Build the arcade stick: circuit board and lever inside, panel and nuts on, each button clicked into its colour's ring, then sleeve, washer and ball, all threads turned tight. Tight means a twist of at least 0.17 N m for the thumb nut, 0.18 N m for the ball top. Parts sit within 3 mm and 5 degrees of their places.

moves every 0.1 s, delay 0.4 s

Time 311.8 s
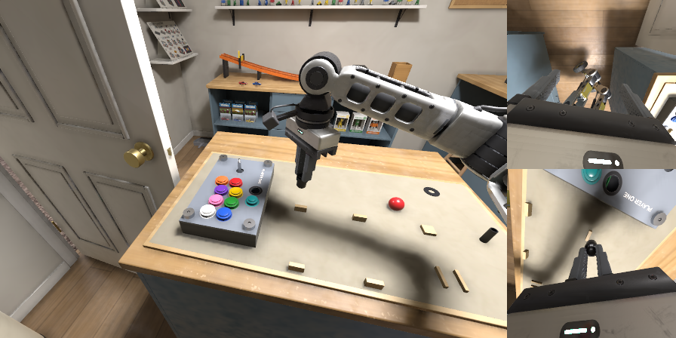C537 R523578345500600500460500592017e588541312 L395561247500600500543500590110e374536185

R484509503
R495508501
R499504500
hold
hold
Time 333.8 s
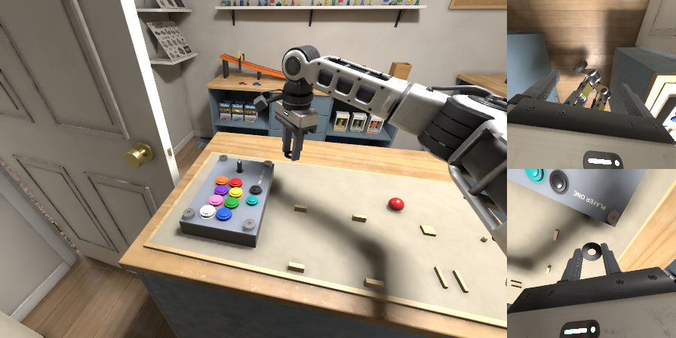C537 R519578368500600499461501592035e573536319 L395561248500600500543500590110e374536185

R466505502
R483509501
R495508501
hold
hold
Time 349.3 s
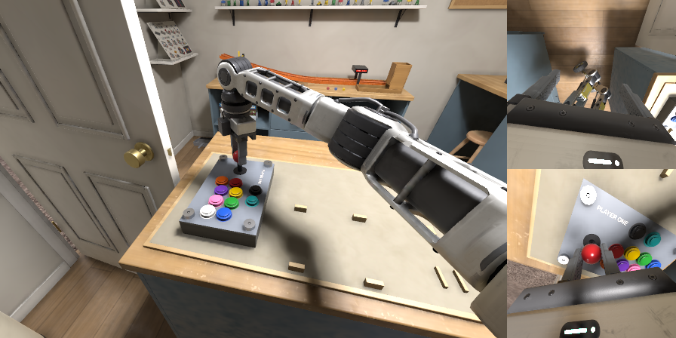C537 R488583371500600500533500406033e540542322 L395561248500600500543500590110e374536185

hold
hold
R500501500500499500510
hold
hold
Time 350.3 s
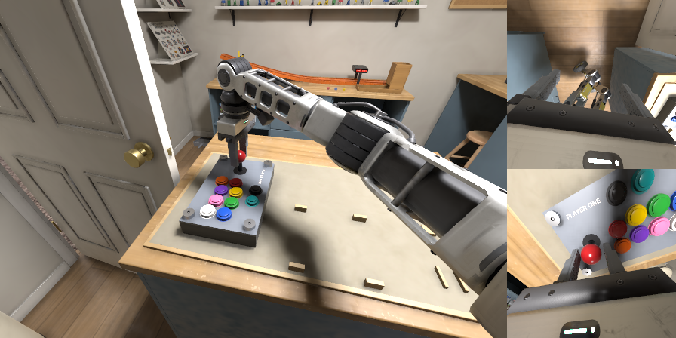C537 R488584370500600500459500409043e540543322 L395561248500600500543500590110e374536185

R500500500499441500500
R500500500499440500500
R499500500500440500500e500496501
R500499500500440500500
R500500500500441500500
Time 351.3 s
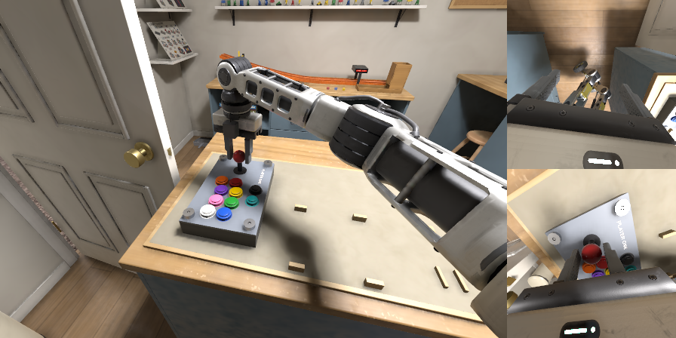C537 R488583370500600500592500460043e541541322 L395561248500600500543500590110e374536186

R500500500500440499500
R500500500500440500500e501494501
R500500500500441500500
R501500500500441500500
R500500500500440500500
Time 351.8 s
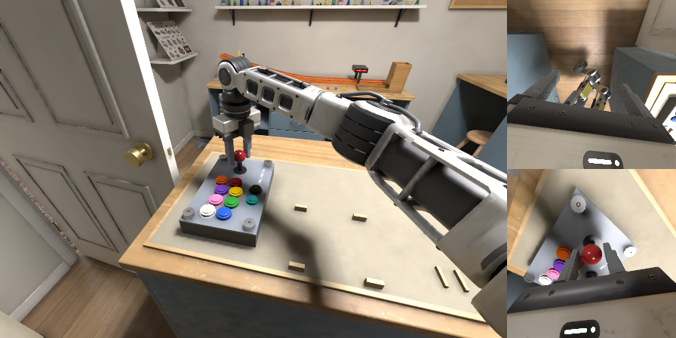C537 R488583370500600500569500573043e541539322 L395560248500600500543500590110e374536186

R500500500500440500500
R500500500500440500500
R500500500500441499500
R500500500500441499500e500495500
R500500500500440500500
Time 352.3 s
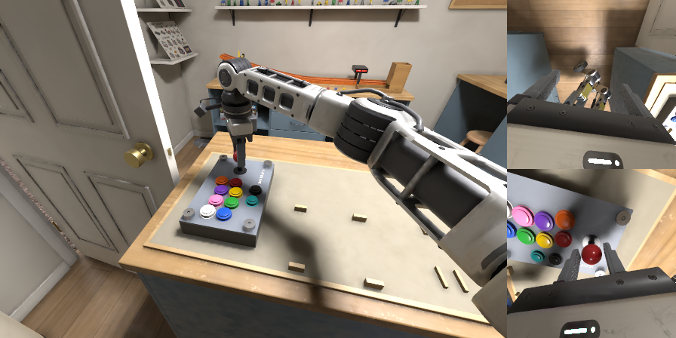C537 R488584370500600500465500594043e542538322 L395561248500600500543500590110e374536185

R500499500500440500500
R500500500500440500500
R500500500500445500482
R500500500500466500500
R500500500500487500500
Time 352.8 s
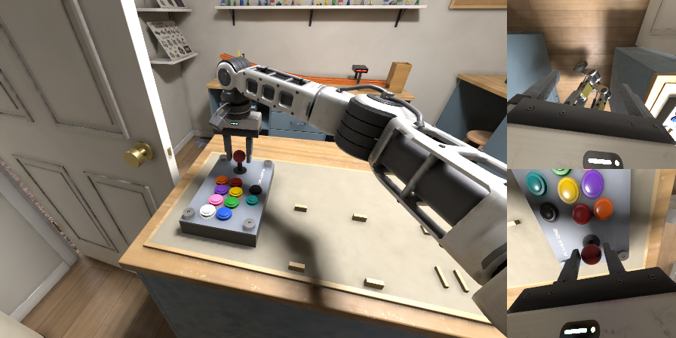C537 R489583370500600500400500510043e542537322 L395560247500600500543500590110e374536186

hold
R500500500500504500491
R500500500500526500500
R500500500500548500500e499497501
R500500500500558500500
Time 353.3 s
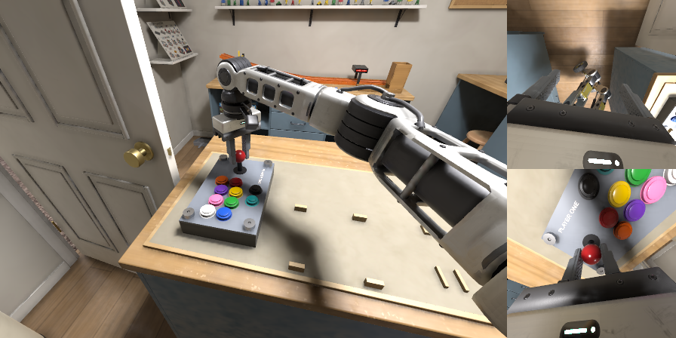C537 R488583370500600500421500438032e542537322 L395560248500600500543500590110e374536186

R500500500500559500500
R500500500500560500500
R500500500500560500500
R500500500500560500500e498500501
R500500500500560500500
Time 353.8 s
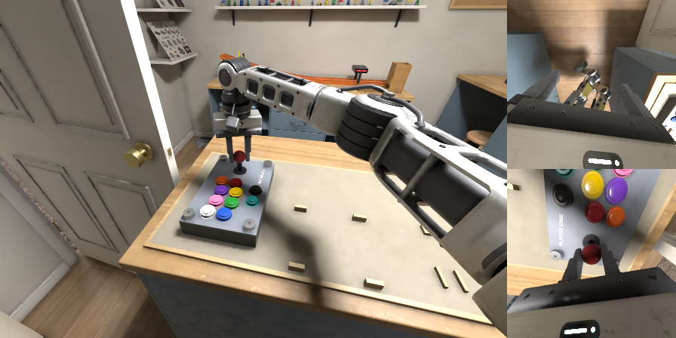C537 R488584370500600500402500481032e542537322 L395561248500600500543500590110e374536185

R500500500500560500500
R500500500500560500500
R500500500500560500500e499501500
R500500500500560500500
R500500500500560500500
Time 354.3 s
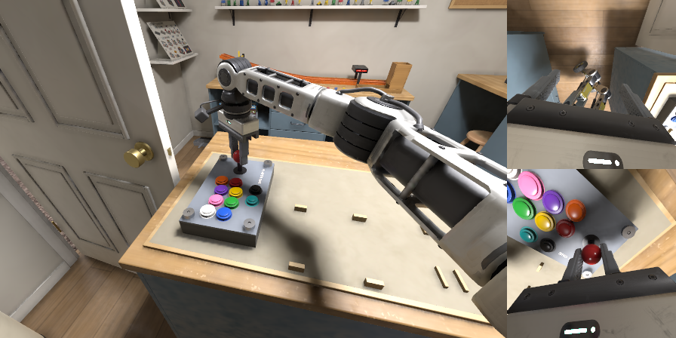C537 R488583370500600500450500586032e542538322 L395561247500600500543500590110e374536185

R500500500500560500500e501501499
R500500500500560500500
R500500500501560500500
R500500500501560500500
R500500500500560500500e499500500
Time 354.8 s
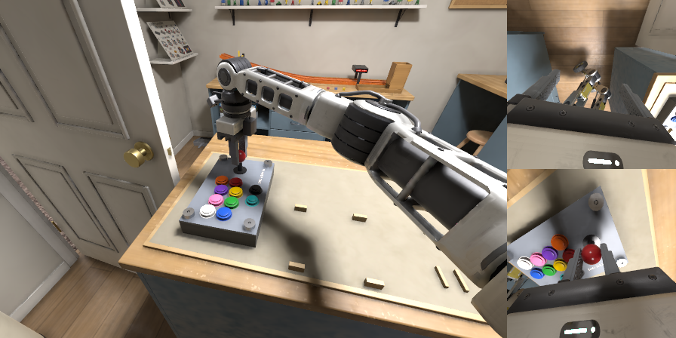C537 R488583370500600500556500583032e541539322 L395560247500600500543500590110e374536186

R500500500500561500500
R500500500501560500500
R500500500501560500500
R500500500500560500500e499501500
R500500500500560500500
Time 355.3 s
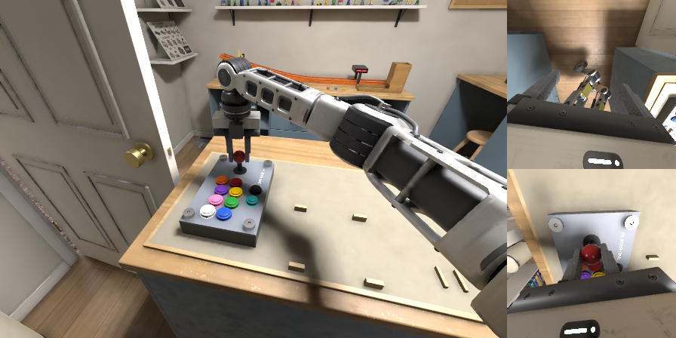C537 R488584370500600500599500485032e541540322 L395561248500600500543500590110e374536185

R500500500500560500500
R500500500501560500500
R500500500501556500500
R500500500500535500500e500499500
R500500500500513500500
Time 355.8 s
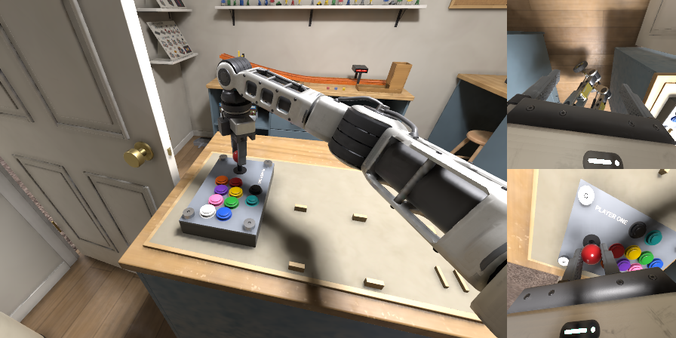C537 R488583370500600500529500404032e540541322 L395560247500600500543500590110e374536186

hold
hold
R500500500500500500511
hold
hold
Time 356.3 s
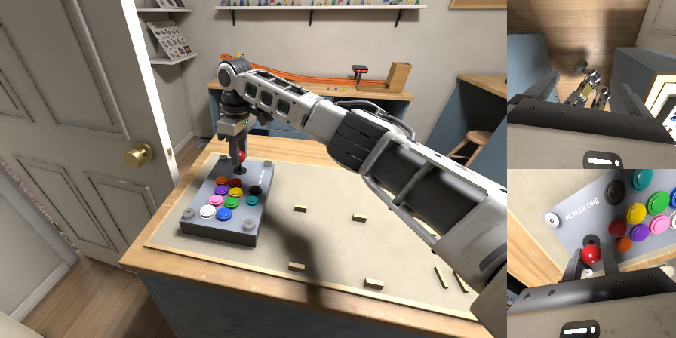C537 R488584370500600500455500411032e540543322 L395561248500600500543500590110e374536185

hold
R500500500500496500500
R500500500500475500500
R500500500500452500500
R500500500500442500500
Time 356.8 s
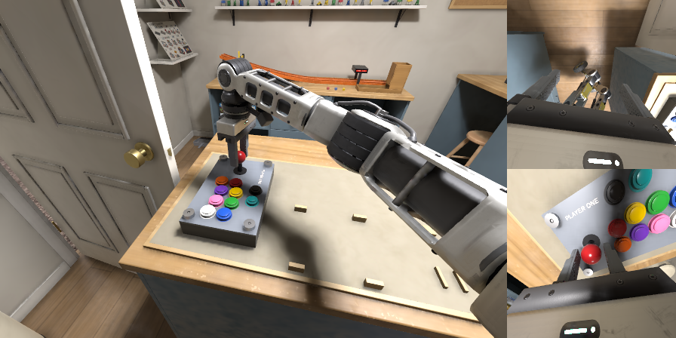C537 R488584370500600500455500411043e540543322 L395561248500600500543500590110e374536185

R500500500500440500500
R500500500500440500500
R500500500500440500500e502494501
R500500500500440500500
R500499501500440500500
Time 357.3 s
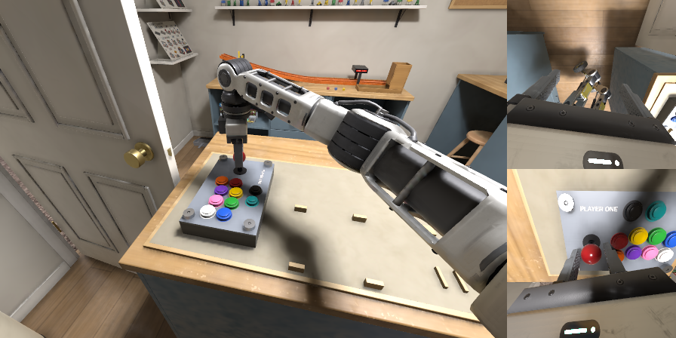C537 R488584370500600500512500401043e540542322 L395561248500600500543500590110e374536185

R500500500500440499500
R500500500500440500500
R500500500500440500500
R500500500500440500500e501495501
R500500500500440500500
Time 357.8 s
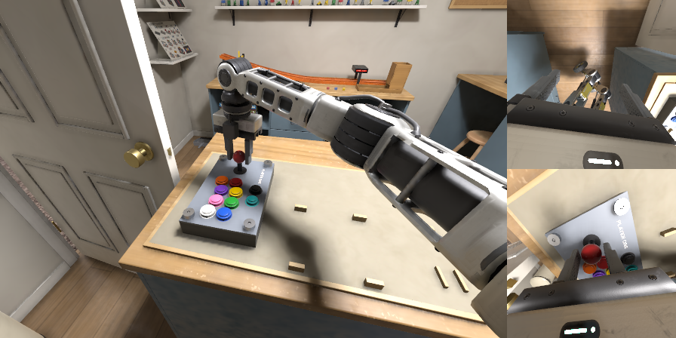C537 R488584370500600500595500468043e541540322 L395561247500600500543500590110e374536185

R500500500500441500500
R500500500500441499500
R500500500500440499500
R500500500500440500500e500496501
R500500500500440500500
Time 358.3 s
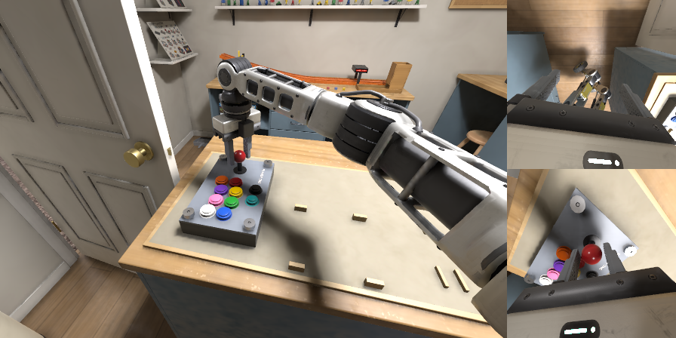C537 R488583370500600500570500572043e542539322 L395560247500600500543500590110e374536186

R500500500500440500500
R500500500500440500500
R500500500500440500500
R500500500500440500500e500495501
R500500500500440500500
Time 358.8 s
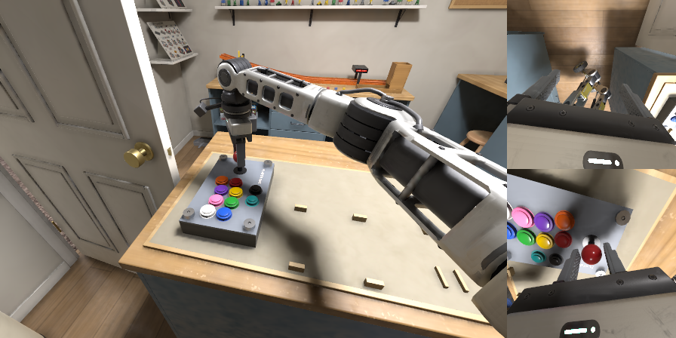C537 R488584370500600500477500597043e542538322 L395560248500600500543500590110e374536186

R500499500500440500500
R500500500500440500500
R500501500500444500481
R500501500500465500500
R500500500500487500500
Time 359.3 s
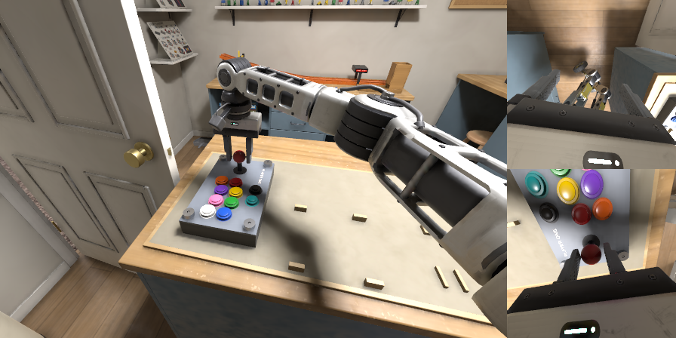C537 R488583370500600500401500510043e542537322 L395561247500600500543500590110e374536186

hold
R500500500500504500500
R500500500500525500500
R500500500500548500500e500497501
R500500500500558500500
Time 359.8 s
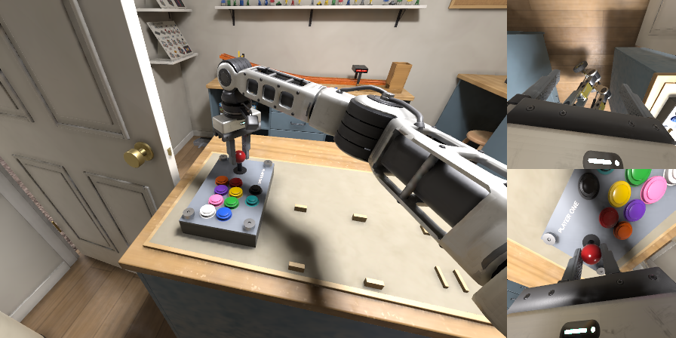C537 R488584370500600500421500439033e542537322 L395561248500600500543500590110e374536186

R500500500500560500500
R500500500500560500500
R500500500500560500500
R500500500500560500500
R500500500500560500500e500500500
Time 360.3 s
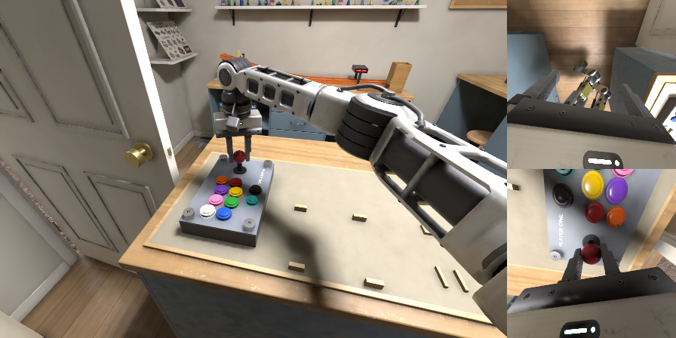C537 R488583370500600500400500492033e542536322 L395560248500600500543500590110e374536186

R500500500500560500500
R500500500500560500500
R500500500500560500500
R500500500500560500500e500499500
R500500500500560500500
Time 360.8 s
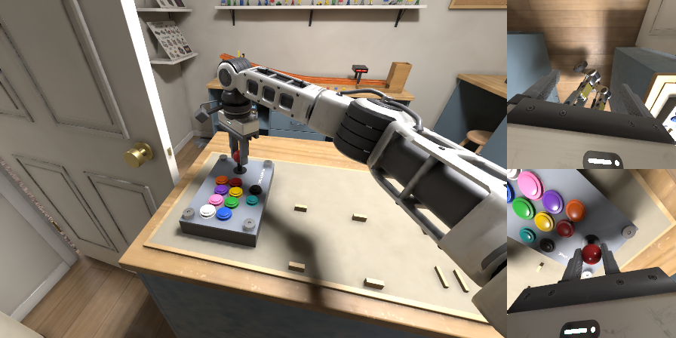C537 R488584370500600500450500586033e542538322 L395560248500600500543500590110e374536186

R500500500500560500500
R500500500500560500500
R500500500500560500500
R500500500500560500500e499502500
R500500500501560500500
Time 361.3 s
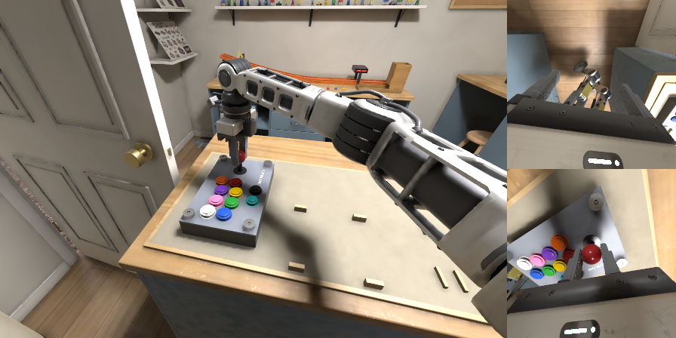C537 R488584370500600500556500583033e541539322 L395561248500600500543500590110e374536185

R500500500501560500500
R500500500500560500500e499500500
R500500500500560500500
R500500500500560500500
R500500500501560500500
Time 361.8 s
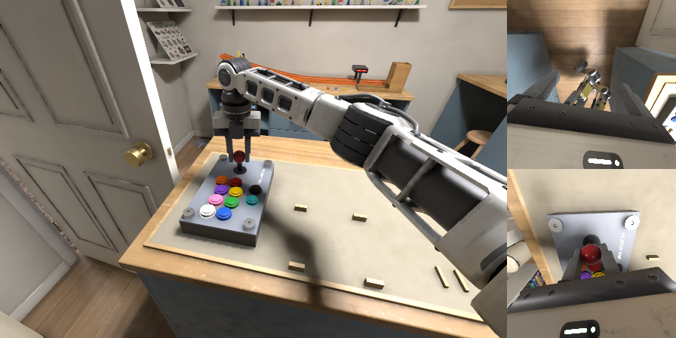C537 R488583370500600500599500485033e541540322 L395560247500600500543500590110e374536186

R500500500501561500500
R500500500500561500500e499501500
R500500500500556500500
R500500500500535500500
hold
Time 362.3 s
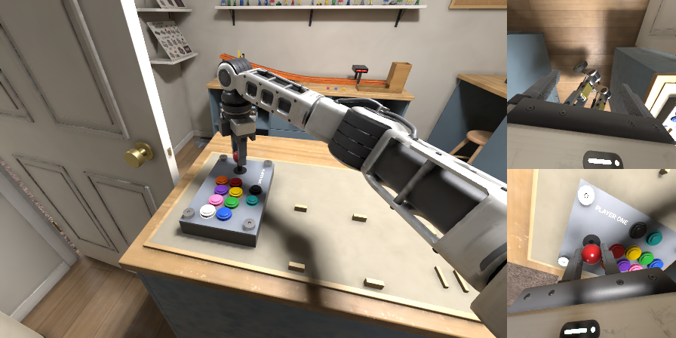C537 R489584370500600500540500408033e540542322 L395561248500600500543500590110e374536185

hold
hold
R500500500500500500510
hold
hold
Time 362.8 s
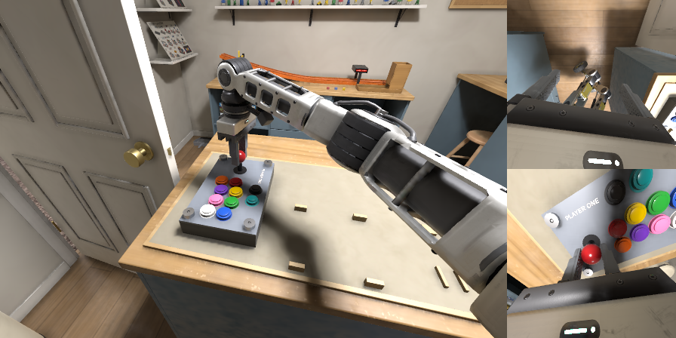C537 R488584370500600500455500411033e540543322 L395560247500600500543500590110e374536186

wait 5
R500500500500487500500
R500500500500463500500
R500500500500446500500
R500500500500441500500e501495501
R500500500500440500500
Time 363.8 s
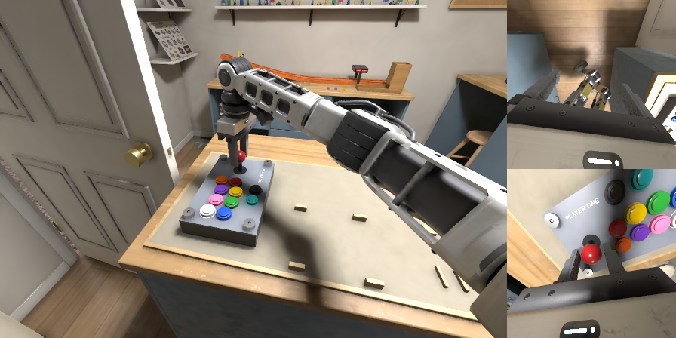C537 R489584370500600500455500411043e540542322 L395560248500600500543500590110e374536186

R500499500500440500500
R500500500500440500500
R500500500500440500500e501496501
R500500500500440500500
R500500500500440500500
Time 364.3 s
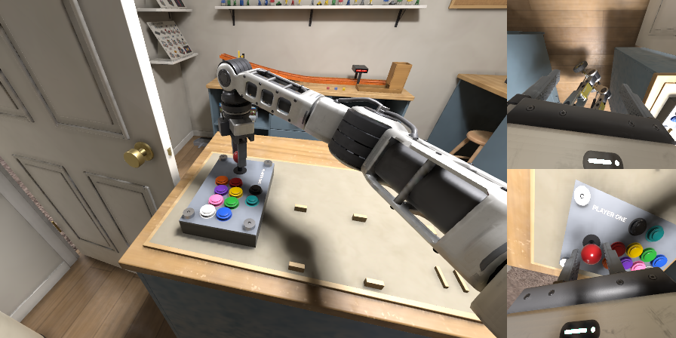C537 R488584370500600500544500410043e541541322 L395561248500600500543500590110e374536186

R500500500500440500500
R500500500500440500500e500496501
R500500500500440499500
R500500501500441500500
R500500500500441500500
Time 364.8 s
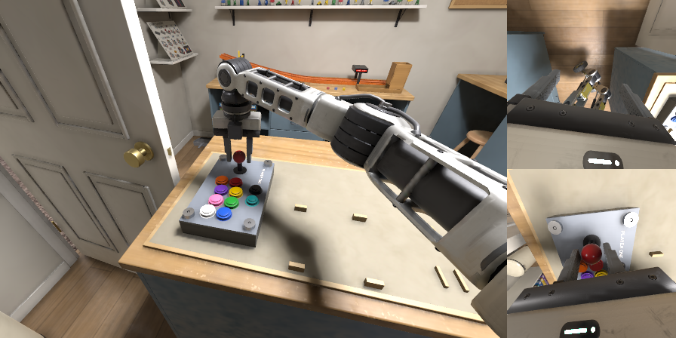C537 R488584370500600500600500501043e541540322 L395560247500600500543500590110e374536186

R500500500500440500500
R500500500500440499500e500495500
R500500500500440500500
R500500500500440500500
R500500500500440500500
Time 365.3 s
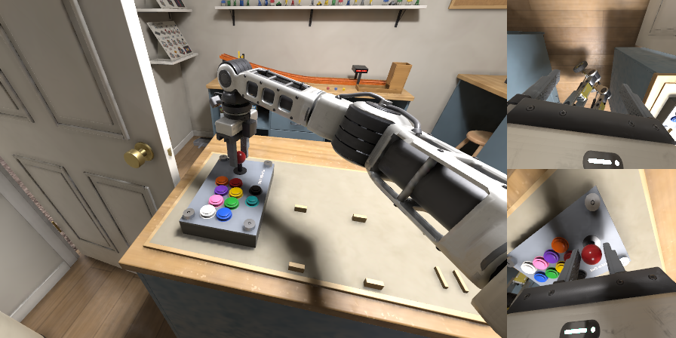C537 R488584370500600500543500590043e541539322 L395561248500600500543500590110e374536185

R500500500500440500500
R500500500500440500500
R500500500500440500500e500495501
R500500500500440499500 Le500499500
R500499500500440500500
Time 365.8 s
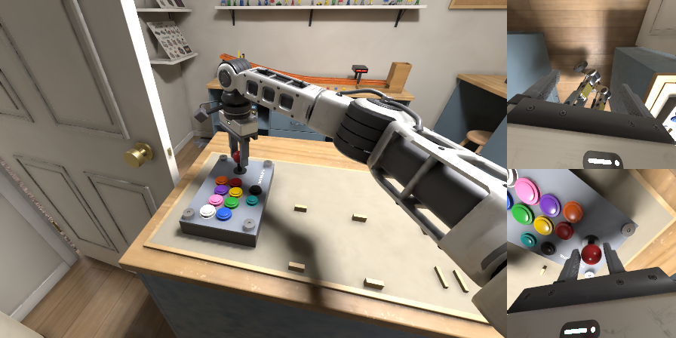C537 R488584370500600500437500578043e542538322 L395561247500600500543500590110e374536185

R500500500500440500500
R500501500500454500482
R500500500500478500500
R500500500500494500500
hold
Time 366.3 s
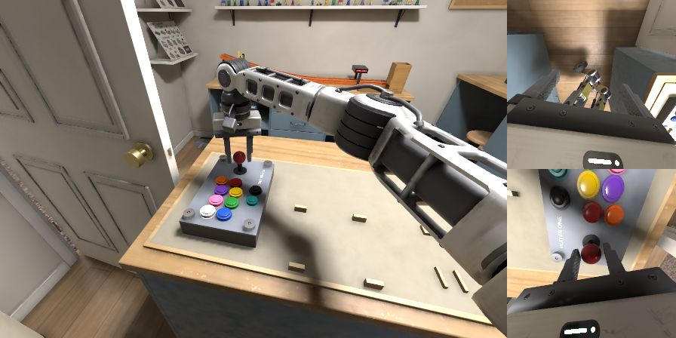C537 R488584370500600500403500477043e542537322 L395561248500600500543500590110e374536185

R500500500500514500491
R500500500500538500500
R500500500500554500500
R500500500500559500500e500500500
R500500500500560500500
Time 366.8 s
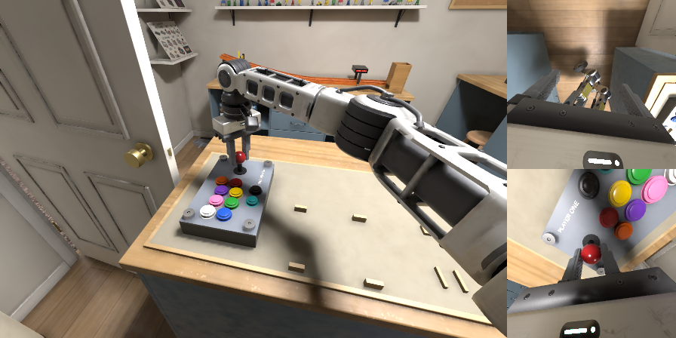C537 R488584370500600500421500439033e542537322 L395561247500600500543500590110e374536185

R500500500500560500500
R500500500500560500500
R499500500500560500500e501499499
R499500500500560500500
R499500500500560500500
